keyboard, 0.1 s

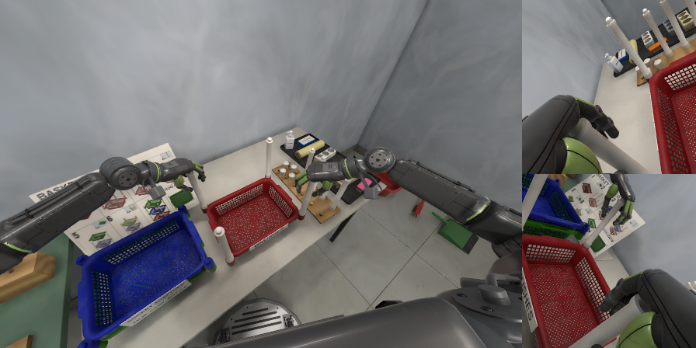R 155 465 357, -23 97 7, -94 -24 24, 37, tips 15 20 124, 23 73 125, 7 73 126, -10 40 66, -21 39 59. L -229 464 392, 15 97 19, -60 24 -76, 36, tips 15 -21 125, 24 -72 126, 6 -72 125, -10 -40 66, -21 -39 60. Base. Head -10 47. Camera 695, 0 73 68, 100 0 0

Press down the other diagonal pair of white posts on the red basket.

R> r12 w1 z8 L> r14 w2 z10
